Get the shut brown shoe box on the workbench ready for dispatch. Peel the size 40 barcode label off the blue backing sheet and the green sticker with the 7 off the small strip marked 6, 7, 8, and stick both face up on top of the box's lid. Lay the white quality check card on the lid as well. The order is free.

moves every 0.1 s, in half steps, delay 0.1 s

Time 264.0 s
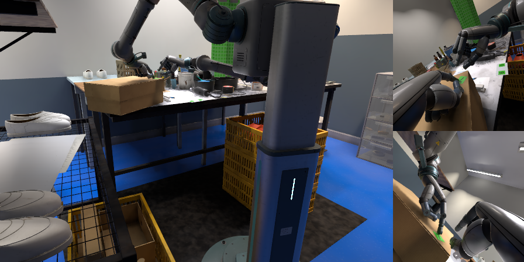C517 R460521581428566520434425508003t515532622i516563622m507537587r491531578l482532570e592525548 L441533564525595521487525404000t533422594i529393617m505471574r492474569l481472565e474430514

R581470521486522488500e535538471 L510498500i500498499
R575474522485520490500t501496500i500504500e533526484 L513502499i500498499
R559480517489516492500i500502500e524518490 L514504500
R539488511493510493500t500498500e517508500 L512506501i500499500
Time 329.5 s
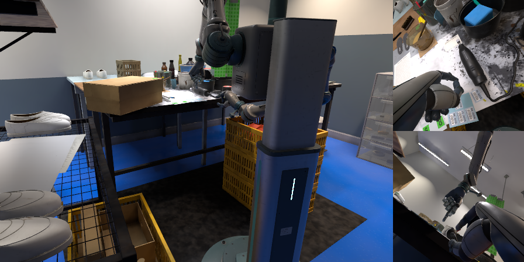C517 R533562589440534572478406527008t515528622i515567623m507536587r491531578l482532570e651545549 L511543609528591471563459434000t533422594i529390616m505471574r492474569l481472565e520443533

R500500500
Lt500503504i499500500
Lt498519517i495502501m500499503r500499501
Lt493547528i491504502m501497507r500499502l501499501
Lt489573525i492507503m501494511r500497506l502499501
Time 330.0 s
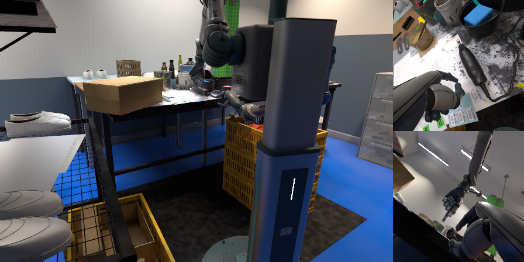C517 R533561589440534572478406527008t515528622i515567623m507536587r491531578l482532570e651545549 L511543609528591471563459434000t532439610i524391617m505470577r492473569l481472565e520443533

Lt486562514i493505502m501495509l501497505
Lt489540503i495503501m500496506
Lt491524497i496501500m500498503r499499502
Lr499499502l500498502
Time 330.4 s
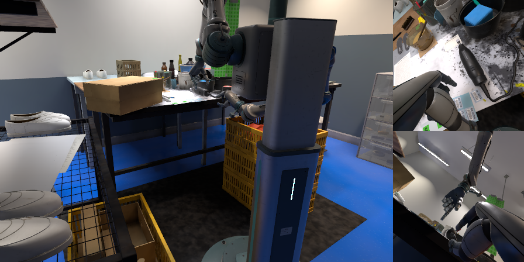C517 R533562589440534572478406527008t515528622i515567623m507536587r491531578l482532570e651545549 L511543609528591471563459434056t517501624i516396618m506465586r492471575l481469569e520443533

Lm500499501l501499501
Rt500498500i500503500m500501501 Lr500499501l501499501
Rt500488502i501514500m499508512 Lr500499501
Rt500475502i503523499m498525529 Lr500499501
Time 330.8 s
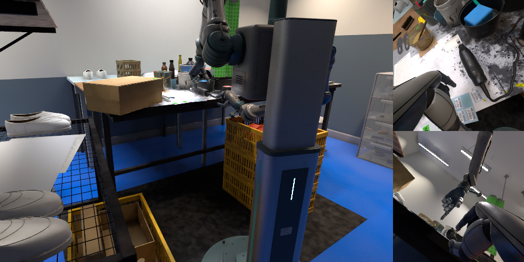C517 R533562589440534572478406527014t515526622i515571623m506538590r491531578l482532570e651545549 L511543609528591471563459434065t514510622i515397618m506464587r491470577l481468570e520443533

Rt500468501i505530497m499552534
Rt500475499i505524496m500559524
Rt500483498i506515497m502539510
Rt500492498m502523500
